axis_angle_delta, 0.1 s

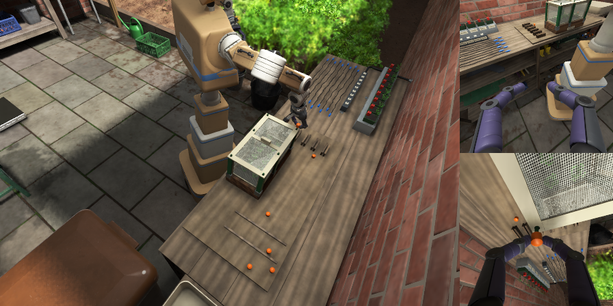R 261 -523 252, 34 5 -94, -13 99 0, 15, tips 0 -15 145, 0 16 146. L 370 339 239, 1 -86 -51, -100 -1 0, 38, tips 0 28 146, 0 -27 146. Base. Camera -433 -1109 1073, 29 54 -79, 90 -43 4

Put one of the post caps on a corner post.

right position: -0.1 -0.1 -0.5; rotation: 0.98 -0.22 -0.02 0.6; gripper: 0.0; thumb: 0.0 0.5 -0.2; index: 0.0 -0.9 -0.3
left position: 0.0 0.0 0.0; gripper: 3.9; index: 0.0 0.0 0.1
base: 0.0 0.0 0.0
